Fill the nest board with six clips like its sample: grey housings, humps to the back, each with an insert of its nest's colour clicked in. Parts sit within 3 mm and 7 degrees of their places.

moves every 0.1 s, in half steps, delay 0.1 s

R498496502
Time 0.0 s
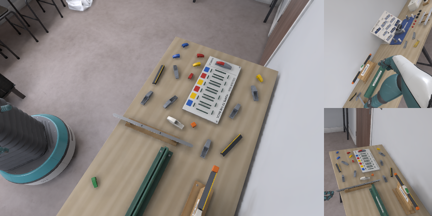C563 R383618294597522509504520402096t515488623i521606624m504606625r487607622l472604602e273643286

R498500502
R498508502e500508494
R498522502e502522494
R498534502e502536494
R500544502e502544494
R500550502e500546494
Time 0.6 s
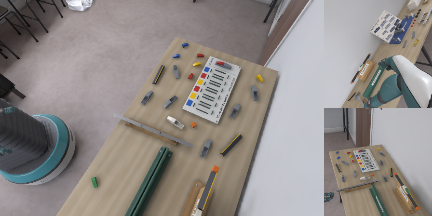C563 R382623294597523509504520402096t515488623i521606624m504606625r487607622l472604602e273647286

R500552502e500548494
R498548502e500548494
R498544502e502548494
R498542502e504546494
R500544502e504546494
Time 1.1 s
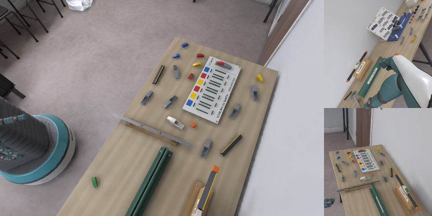C563 R383636294597523509504520402096t515488623i521606624m504606625r487607622l472604602e273658286

R500542502e504546494
R498544502e504546492
R498544502e504546492
R498544502e504546492
R498542502e506544492
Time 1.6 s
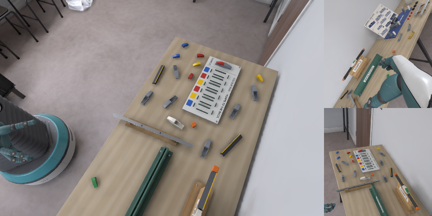C563 R383649294597523509504520402096t515488623i521606624m504606625r487607622l472604602e273672285

R498542502e506544492
R498544502e505546490
R498544502e505546490
R498544502e505546490
R498544502e505546488
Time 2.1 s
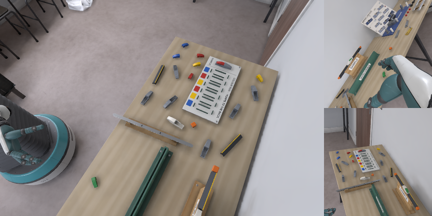C563 R383660294597523509504520402096t515488623i521606624m504606625r487607622l472604602e274684283

R498542500e507546488
R498540500e509544486
R498530500e513542485
R498518502e511530487
Re508516492
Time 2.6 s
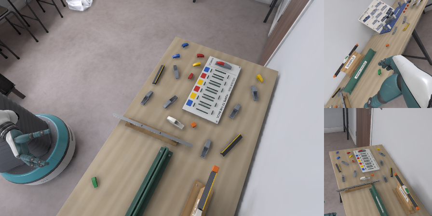C563 R383669294597523509504520402096t515488623i521606624m504606625r487607622l472604602e275693282

hold
hold
hold
hold
hold
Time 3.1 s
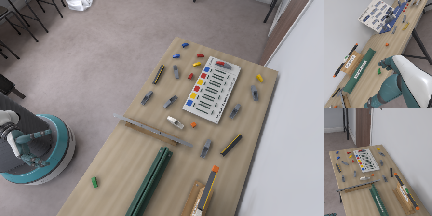C563 R383670294597522509504520402096t515488623i521606624m504606625r487607622l472604602e277695281

B501499501
B506497503
B513493507
B522489512
B530485518
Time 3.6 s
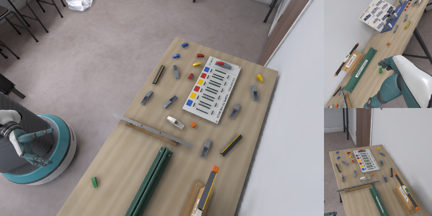C563 R386669296597522510506520402096t515488623i521606624m504606625r487607622l472604602e280695281

B537481522
B542478524
B547476527
B552474529
B554473531
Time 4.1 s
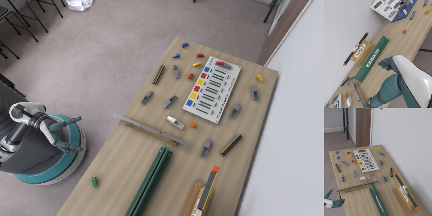C563 R414670309596522518514520403096t515488623i521606624m504606625r487607622l472604602e306695286

B554473531
B554473532
B552474530
B549476528
B546478526
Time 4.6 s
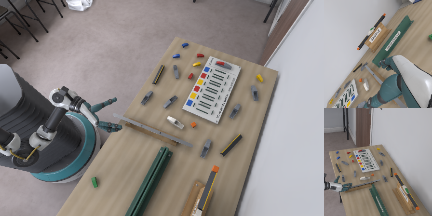C563 R448670331593523529524520405096t515488623i521606624m504606625r487607622l472604602e343695296

B540480523
B533483519
B526486515
B518491510
B510495506
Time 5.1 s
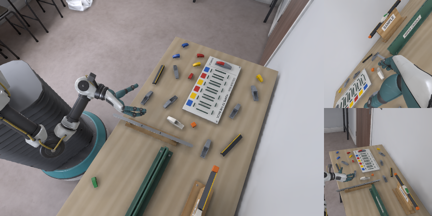C563 R468670347591523535531520407096t515488623i521606624m504606625r487607622l472604602e368695305

hold
hold
hold
hold
hold
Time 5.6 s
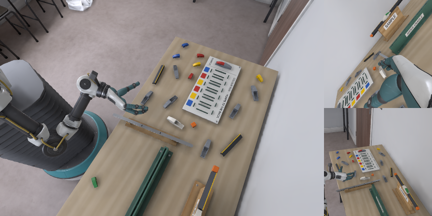C563 R469670349591522536531520407096t515488623i521606624m504606625r487607622l472604602e371695306

hold
hold
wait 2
Ri499500500m500493500r500499500
Ri497500500m500467494r500480501l501492504
Ri495500500m501445473r501448487l503463506
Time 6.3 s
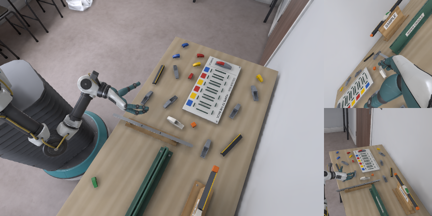C563 R470670349591523536531520407096t515488623i521606624m504604625r487606622l472604602e371695307

Rm502451457r502438457l507439486
Ri497500500m502474462r502461448l506448460
Rm501493480r502488463l504476456
Rm500498493r501499488l500497472
Rm500500495r500500498l500500492
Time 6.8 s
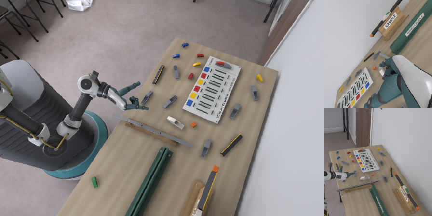C563 R470670349591523536531520407072t515488623i515605624m506544580r490540571l479538571e371695307

R498498502498498500500t500505501i500491501m500500496r500500497l500501496
R497508510490488504500t500512501i500484501
R493518516483476511500t500515501i500485501
R491528522473462517500t500513500i500487500
R493534522467454522500t500512500i500487500
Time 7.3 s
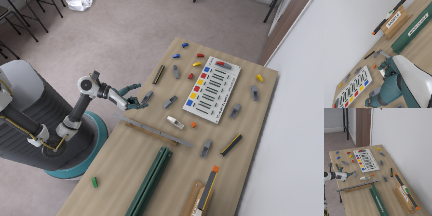C563 R469672350587527541537516409053t515499624i515590625m506544575r490540567l478539560e371694304

R495538524463450524500t500513500i500488500
R495542524463450524500t500512500i500495500
R495546526461448524500t500510500i500495500
R493552528463450522500t500501500i500495500
R493554528471458517500t501513497i502481496m500500497r500500498l501500498
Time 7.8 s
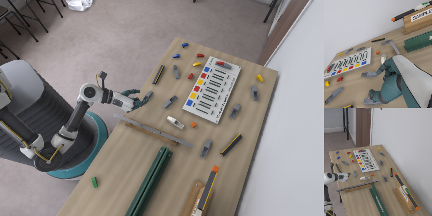C563 R467684357559556558569503427027t515518624i515576625m506544574r490540566l478539560e375684288

R493550524481470513500t500503499i500496499m500500499r500500499l501500500
R497532516488484507500t501517497i501486497m500500498r500501498l500500499
Rt499496501i498509502m500500502r500500501l500500501
Ri499509502
hold
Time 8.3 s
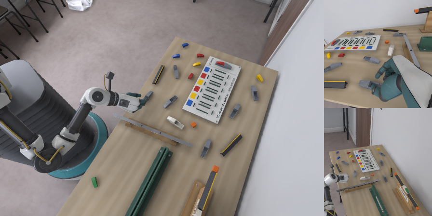C563 R466694361540570559583500444008t516530623i516562624m506543573r490540565l479540559e376684288

hold
hold
R496496502
R496494502
hold
hold
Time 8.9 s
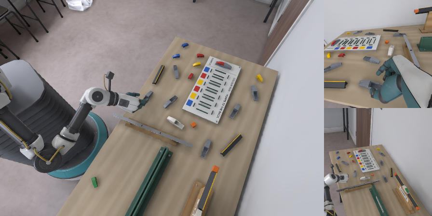C563 R466694361540570559583500444022t515521624i515573626m506544574r490540566l479539559e375684288

hold
R504514510
R513530517500498502500
R515540525
R515532525
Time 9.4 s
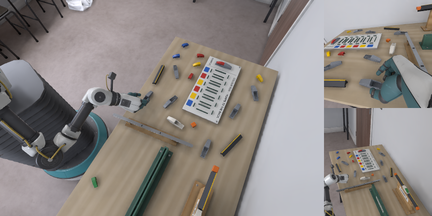C563 R468698363539571559583500445022t515521624i515573626m506544574r490540566l479539559e374687292

R511524521
R507514514
R502504508
R500502504
hold
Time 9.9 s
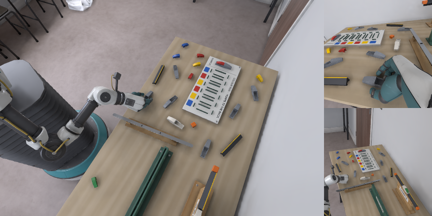C563 R470703367539571559584501445022t515521624i515573626m506544574r490540566l479539559e372693301

hold
hold
Rt501504501i500494500
hold
Rt500504500i500494500
Rt500506500i500494500
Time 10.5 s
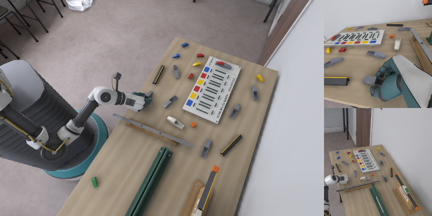C563 R470703367539571559583501445016t515524625i515568626m506544574r490540566l479539559e372693302

Ri500494500
Rt500505500i500494500
Rt500501499i500497499
Rt500506498i501494498m500500499r500500499l500500499
R498496500t501511497i502490497m500500497r500500497l500500497
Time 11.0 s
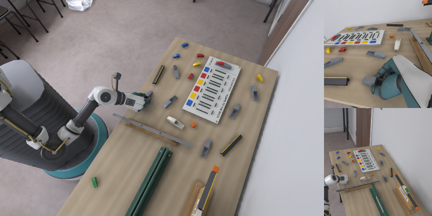C563 R470703367539571559583501445011t515528625i515562626m506544574r490540566l479539559e372693302

Rt501513497i502489497
R498494500t501512497m500500497r500500497l501500497
R498482500i501488496m500500497r500500497
R502466496500502500500m500500497r500500497l501501498
R520454469498510500500m500500497r500500497l500500498
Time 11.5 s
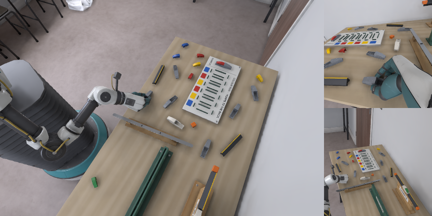C563 R470702367539571559583501445009t515529624i515562626m506544570r490540561l479540555e372693302

R541452438498520500500
R560454415498532502500m500500497r500501497l500500498
R565456407498540504500
R567458404498546504500m500500497l500501498
R567462404496548502500m500500497r499501499
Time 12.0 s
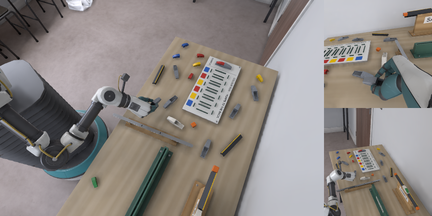C563 R482692350549572549569501428009t515529624i515561625m506544566r491541558l479540552e384681291

R569468404496546502500
R567472406496540502500
R556478419498530502500m500501499r500501499l500501499
R541484438500518500500
R522490465500510500500
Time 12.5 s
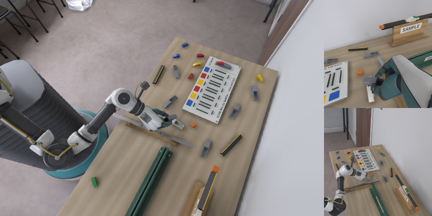C563 R498686328560574530543501410009t515529624i515561625m506545563r490542556l478541551e395671290

hold
hold
hold
hold
hold
B502501499
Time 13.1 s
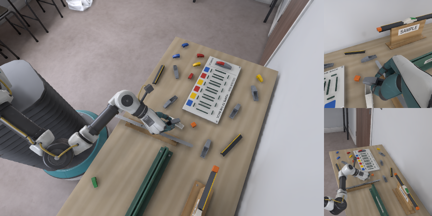C563 R500685325561574528541501409009t515529624i515561625m506545563r490542556l478542551e396669289

B506504497
B511508495
B515511492
B520514490
B524516488
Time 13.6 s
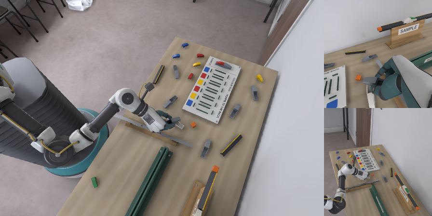C563 R501685327561574527539501408009t515529624i515561625m506545563r490542556l478542551e396669292

B529519486
B532521484
B536524482
B539526480
B543529478
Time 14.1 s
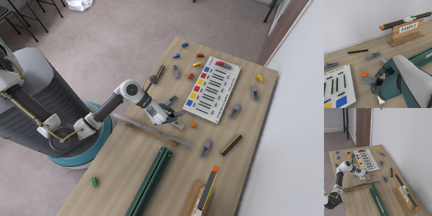C563 R504685334563574524534501406009t515529624i515561625m506545563r490542556l478542551e397669305

B545530477
B549532476
B552534474
B553535474
B555537473
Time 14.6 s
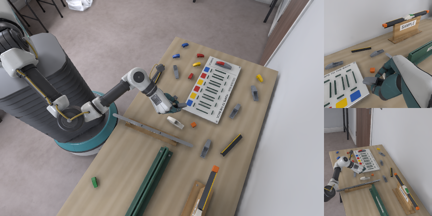C563 R509685346565574518526501403009t515529624i515561625m506545563r490542556l478542551e400669325

B556537472
B558538471
B559538471
B559538471
B559538470
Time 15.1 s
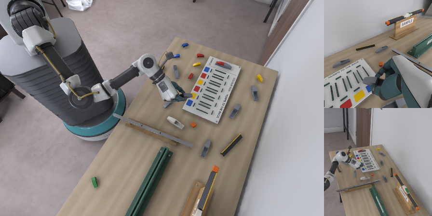C563 R516685359566574512516501401009t515529624i515561625m506545563r490542556l478542551e405669349

B557538471
B557538472
B557537472
B555536472
B553535473
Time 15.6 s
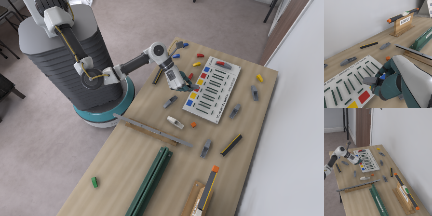C563 R525685372567574504505501400009t515529624i515561625m506545563r490542556l478542551e415669377

B551534475
B548532476
B545530477
B542528479
B539525481
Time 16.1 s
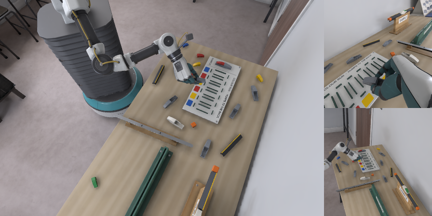C563 R533685381567574499497501400009t515529624i515561625m506545563r490542556l478542551e422669392

B535523482
B531521484
B527518487
B523515489
B518513491
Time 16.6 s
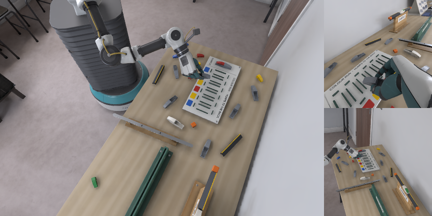C563 R539685387567574495491501400009t515529624i515561625m506545563r490542556l478542551e430669405

B514510493
B510507495
hold
hold
hold
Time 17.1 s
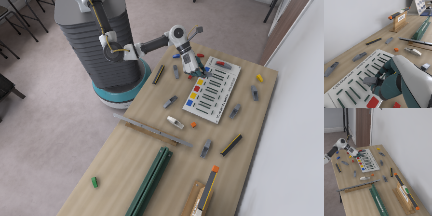C563 R541686389567574494489501401009t515529624i515561625m506545563r490542556l478542551e433669410

hold
hold
R500496498
R497496472500508500500
R495496438500516500500
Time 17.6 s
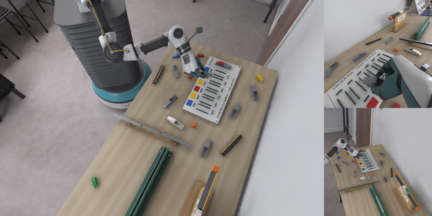C563 R541686388567574494489501401009t515529624i515561625m506545563r490542556l478542551e433669410

R493504406500528502500
R494510386500538504500
R494520380500542504500
R494526386498540504500
R493528406498530502500
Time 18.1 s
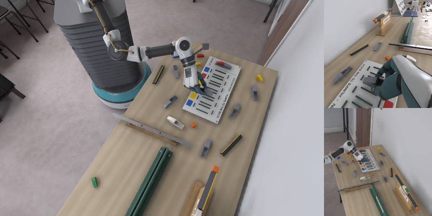C563 R539689363561576478464501407009t515529624i515561625m506545563r490542556l478542551e439667412

R494524430498518502500
R494512462498508500500
R495504486
hold
hold
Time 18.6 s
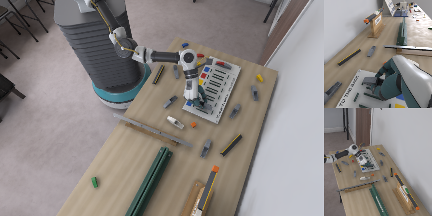C563 R538694351557576470454500411009t515529624i515561625m506545563r490542556l478542551e447667416

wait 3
R496494500
hold
hold
R498506498500504500500
R498516494498506502500
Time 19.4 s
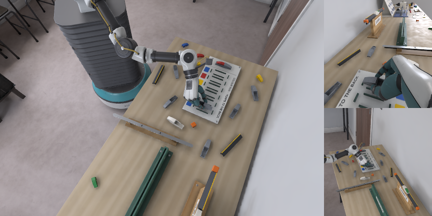C563 R538693351557576470454500411009t515529624i515561625m506545563r490542556l478542551e447667416

R500522496
R500516500
R502510500
R502502498500500496500
R502502500498500492500
